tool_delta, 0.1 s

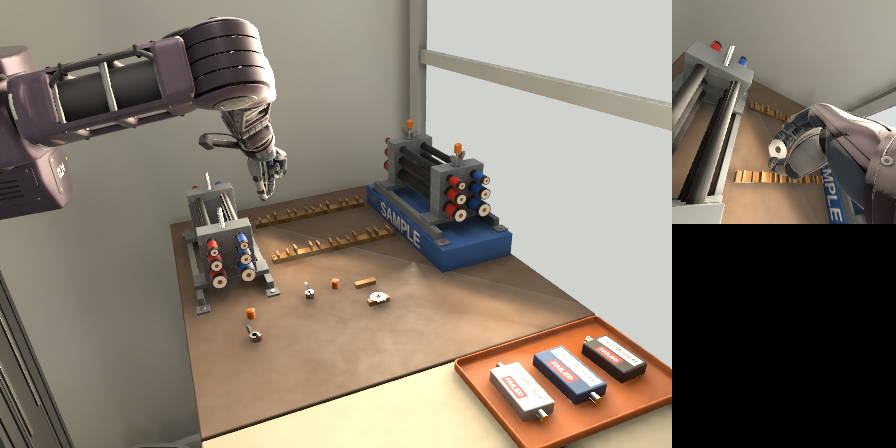R -165 379 925, 1 100 -2, 11 2 99, 22, tips 13 22 104, 20 57 106, 6 56 105, -8 35 50, -18 34 45. Base. Camera 529, -3 44 90, 100 7 0

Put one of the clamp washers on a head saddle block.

R552526478501501503485t500505499i499497499m500499499r500500500l500500500 B500500500
